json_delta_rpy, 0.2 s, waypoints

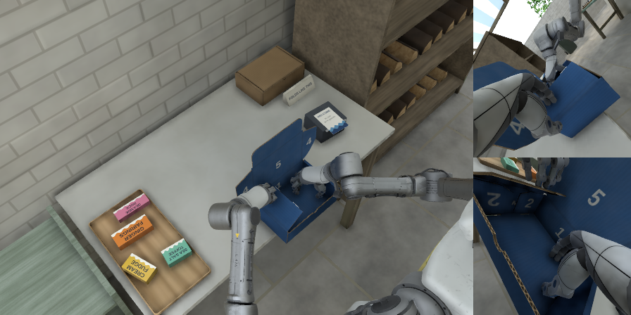R 570 -62 818, 1 0 -100, 90 44 1, 57, tips 13 15 133, 25 87 135, 7 88 135, -12 87 132. L 607 126 909, 23 -31 -92, 9 95 -29, 43, tips 14 -21 134, 24 -79 135, 7 -82 135, -11 -81 131. Base. Camera 81 634 2173, 46 -37 -81, -67 -74 -4

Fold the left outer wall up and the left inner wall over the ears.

{"right": {"position": {"x": 0.0, "y": 0.0, "z": -13.6}, "rotation": {"roll": 0.4, "pitch": -0.6, "yaw": -0.1}, "grip": 0.40, "thumb": {"thumb_x": 0.9, "thumb_y": 8.8, "thumb_z": -0.2}, "index": {"index_x": 0.0, "index_y": -1.0, "index_z": 0.0}, "middle": {"middle_x": 0.0, "middle_y": -1.3, "middle_z": 0.5}, "ring": {"ring_x": 0.0, "ring_y": -0.6, "ring_z": 0.0}}, "left": {"position": {"x": 1.4, "y": -5.4, "z": -16.4}, "rotation": {"roll": 6.5, "pitch": -1.0, "yaw": 1.9}, "grip": 0.42, "thumb": {"thumb_x": -0.5, "thumb_y": 0.3, "thumb_z": 0.6}, "index": {"index_x": -0.1, "index_y": -1.2, "index_z": 0.5}, "middle": {"middle_x": 0.0, "middle_y": 1.1, "middle_z": 0.0}, "ring": {"ring_x": 0.0, "ring_y": 0.2, "ring_z": 0.0}}, "base": {"forward": -0.6, "left": 0.2, "turn_left": 0.0}}
